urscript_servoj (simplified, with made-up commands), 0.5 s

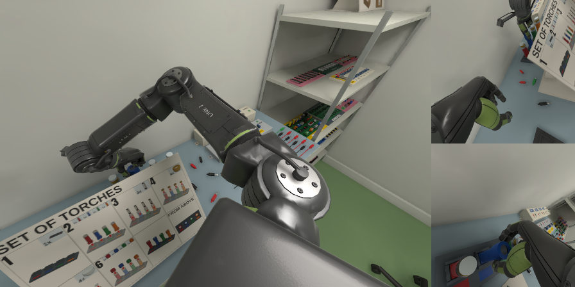R joints 99 27 -119 91 -107 93 -41, 524 -222 127, -1 -1 -100, 28 -96 1, 43, tips 15 17 124, 24 76 125, 6 75 125, -10 41 61, -21 39 56. L joints 97 49 -97 84 113 -56 -31, 556 196 232, 0 0 -100, -50 87 0, 13, tips 15 -27 124, 15 -66 125, 7 -44 74, -10 -40 66, -21 -39 60. Torso joints 470. Base. Head -59 44. Camera 67 -69 622, 37 -62 -70, -86 -51 0
right: servoj([1.7315, 0.4691, -2.0850, 1.5909, -1.8716, 1.6164, -0.7190])
right: rq_move(140)
right: set_thumb([0.015, 0.017, 0.124])
right: set_index([0.024, 0.076, 0.125])
right: set_middle([0.006, 0.075, 0.125])
right: set_ring([-0.010, 0.041, 0.061])
right: set_little([-0.021, 0.039, 0.056])
left: servoj([1.6954, 0.8540, -1.6937, 1.4731, 1.9653, -0.9701, -0.5333])
left: rq_move(221)
left: set_thumb([0.015, -0.027, 0.124])
left: set_index([0.015, -0.066, 0.125])
left: set_middle([0.007, -0.044, 0.074])
left: set_ring([-0.010, -0.040, 0.066])
left: set_little([-0.021, -0.039, 0.060])
set_torso([0.470])
set_base([0.000, 0.000, 0.0000])
set_head([-1.0308, 0.7690])

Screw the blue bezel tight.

right: servoj([1.8180, 0.7522, -2.1803, 1.8916, -2.2547, 1.0990, -1.4062])
right: rq_move(141)
right: set_thumb([0.015, 0.018, 0.124])
right: set_ring([-0.010, 0.041, 0.064])
right: set_little([-0.021, 0.039, 0.059])
left: servoj([1.6934, 0.8524, -1.6941, 1.4706, 1.9652, -0.9688, -0.5350])
left: rq_move(222)
left: set_thumb([0.016, -0.027, 0.124])
set_base([0.000, 0.000, 0.0002])
set_head([-1.0290, 0.7689])
